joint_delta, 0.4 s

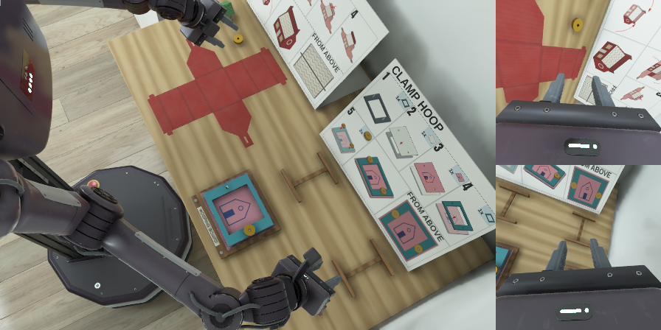R joints 14 -9 45 84 -47 -57 137, 580 -335 187, 67 21 -71, 56 -77 30, 40. L joints -22 19 1 107 -10 -49 -40, 464 302 148, 59 7 -80, 70 45 56, 46. Torso joints 920. Base. Camera 381 -424 1134, 8 34 -94, 99 -16 2

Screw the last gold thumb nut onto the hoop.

R499499501502498500501500 L747421631216321303566500
